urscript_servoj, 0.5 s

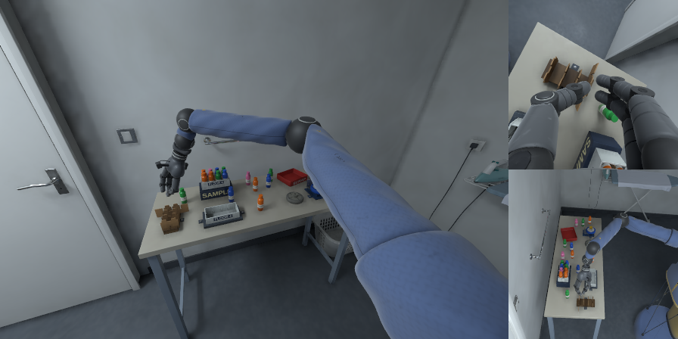R joints 100 18 -92 79 -67 15 133, 910 128 159, 10 44 -89, 90 34 27, 7, tips 0 -16 177, 15 14 178, -15 14 178. Torso joints 612. Base. Head -19 26. Camera 145 -34 599, 85 -29 -44, -33 -94 0
servoj([1.7507, 0.3080, -1.6037, 1.3762, -1.1626, 0.2658, 2.3223])
rq_move(243)
set_thumb([0.000, -0.016, 0.177])
set_index([0.015, 0.014, 0.178])
set_middle([-0.015, 0.014, 0.178])
set_torso([0.612])
set_base([0.000, 0.000, 0.0000])
set_head([-0.3339, 0.4533])

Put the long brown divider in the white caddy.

servoj([1.6708, 0.2591, -1.5698, 1.2820, -1.2085, 0.2489, 2.6761])
set_torso([0.610])
set_base([0.000, 0.000, -0.0001])
